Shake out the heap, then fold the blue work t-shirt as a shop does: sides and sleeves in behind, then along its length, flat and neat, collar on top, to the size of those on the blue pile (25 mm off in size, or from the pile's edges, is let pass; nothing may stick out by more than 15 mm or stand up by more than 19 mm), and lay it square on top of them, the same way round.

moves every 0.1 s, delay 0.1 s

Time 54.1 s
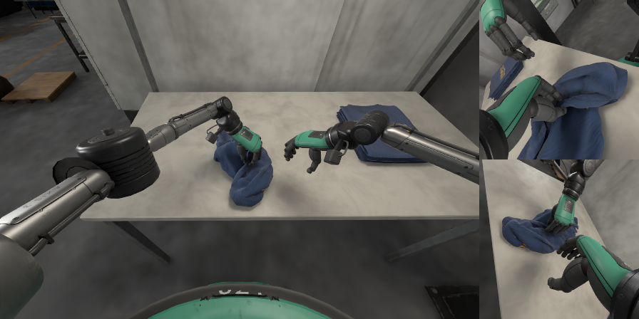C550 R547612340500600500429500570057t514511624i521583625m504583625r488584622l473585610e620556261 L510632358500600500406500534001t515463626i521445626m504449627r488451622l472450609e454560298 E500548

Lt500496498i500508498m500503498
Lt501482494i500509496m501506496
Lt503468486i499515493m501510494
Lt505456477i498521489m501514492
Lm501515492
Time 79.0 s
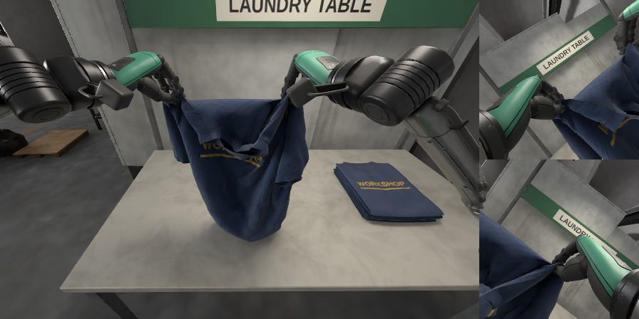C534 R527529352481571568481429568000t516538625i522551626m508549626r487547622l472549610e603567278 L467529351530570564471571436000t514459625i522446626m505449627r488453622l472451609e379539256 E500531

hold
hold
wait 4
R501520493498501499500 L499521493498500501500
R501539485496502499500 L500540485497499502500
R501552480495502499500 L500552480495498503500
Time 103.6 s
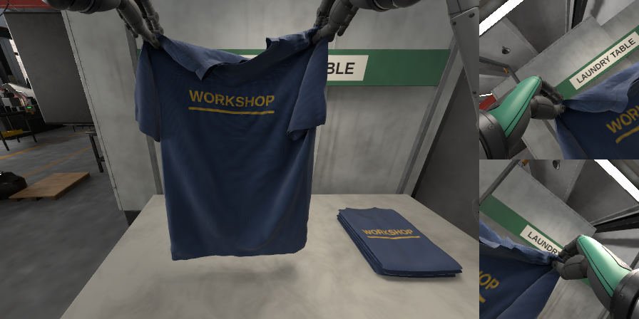C522 R543478366487563577488422562000t521547622i517558625m505539620r487548622l472550610e591540293 L456478365517563576484578439000t514459625i522447626m505449627r488453622l472451609e395525275 E500520

R506501501490495499500 L495500501491510503500
R506500500490495498500 L495501501491510503500
R505501500491496498500 L495500501491509503500
R503500500494497499500 L497500500494505501500
L499499499
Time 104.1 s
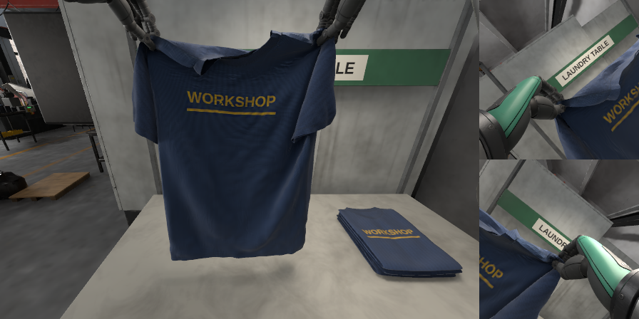C522 R545479366483575564480434573000t521547622i517558625m505539620r487548622l472550610e589534293 L454479365525575561470566431000t514459625i522447626m505449627r488453622l472451609e398523277 E500520

hold
L499499499500500500500
hold
L500500500
hold
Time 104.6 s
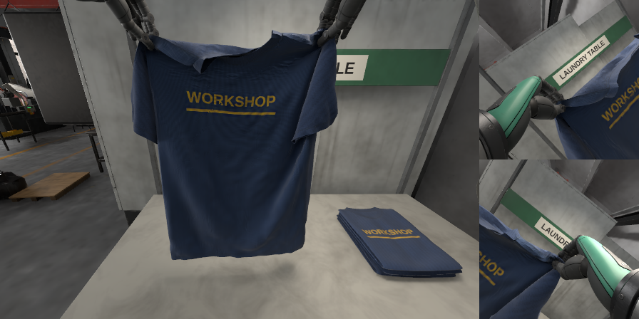C522 R545479366482577562479436574000t521547622i517558625m505539620r487548622l472550610e589533293 L454479365526577559469564430000t514459625i522447626m505449627r488453622l472451609e398522277 E500520

hold
hold
R502499499 L498499499
R504499499 L496499499
R506500500 L493499499
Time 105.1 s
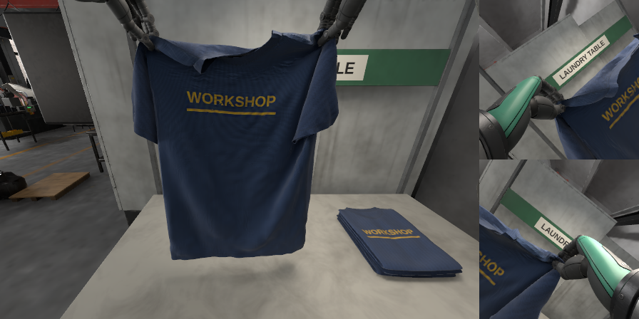C522 R546479366483577562479436574000t521547622i517558625m505539620r487548622l472550610e589533293 L454479365526577559469564430000t514459625i522447626m505449627r488453622l472451609e398522277 E500520

R507500500 L493499500
R507500500 L493499500
R507499499 L494500500
R507499500 L494500499
R507499500 L493499499
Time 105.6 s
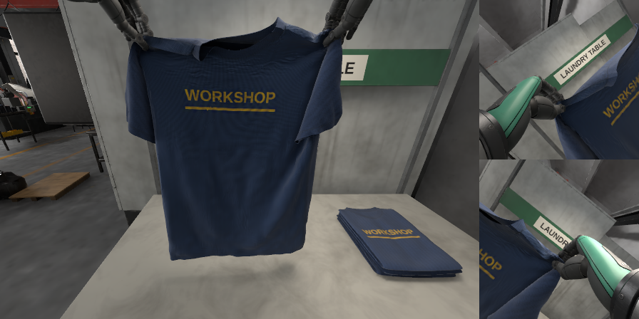C522 R549479366482577562479436574000t521547622i517558625m505539620r487548622l472550610e590533292 L451479365526577559469564430000t514459625i522447626m505449627r488453622l472451609e397523276 E500520

R500499499 L500499499
hold
hold
hold
hold
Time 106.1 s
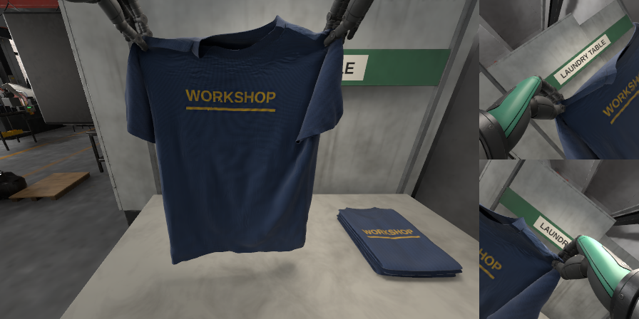C522 R549479366482577562479436574000t521547622i517558625m505539620r487548622l472550610e590533292 L450479365526577559469564430000t514459625i522447626m505449627r488453622l472451609e397523276 E500520

hold
hold
hold
hold
hold
